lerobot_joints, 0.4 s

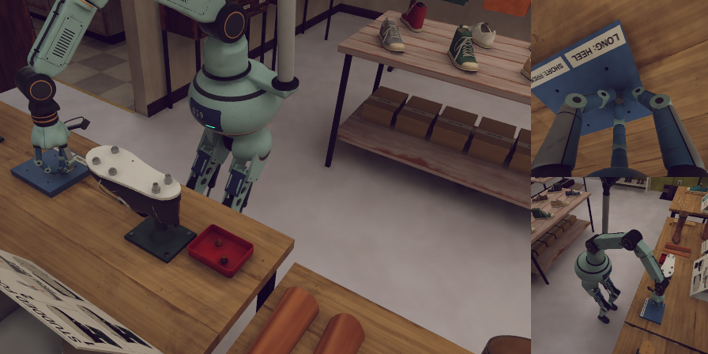R joints 7 47 86 2 40 -53, 545 -72 822, 0 1 -100, 72 69 0, 14, tips 0 -15 146, 12 7 146, -14 8 145. Torso joints 282. Base. Camera 946 927 1561, -64 -47 -61, -63 77 6
{"j1.pos": 7.4, "j2.pos": 46.9, "j3.pos": 86.3, "j4.pos": 2.2, "j5.pos": 39.7, "j6.pos": -52.7, "grip.pos": 10, "thumb_x.pos": 0.0, "thumb_y.pos": -14.7, "thumb_z.pos": 146.0, "index_x.pos": 12.0, "index_y.pos": 6.9, "index_z.pos": 146.0, "middle_x.pos": -14.0, "middle_y.pos": 7.8, "middle_z.pos": 145.3, "t1.pos": 282.4, "forward.pos": 0.0, "left.pos": 0.0, "turn_left.pos": 0.0}

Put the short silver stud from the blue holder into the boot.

{"j1.pos": 7.4, "j2.pos": 44.4, "j3.pos": 86.8, "j4.pos": 2.1, "j5.pos": 41.8, "j6.pos": -54.6, "grip.pos": 0, "thumb_x.pos": 0.0, "thumb_y.pos": -12.1, "thumb_z.pos": 144.9, "index_x.pos": 8.8, "index_y.pos": 3.4, "index_z.pos": 144.0, "middle_x.pos": -12.6, "middle_y.pos": 6.8, "middle_z.pos": 144.4, "t1.pos": 282.4, "forward.pos": 0.1, "left.pos": 0.0, "turn_left.pos": 0.0}
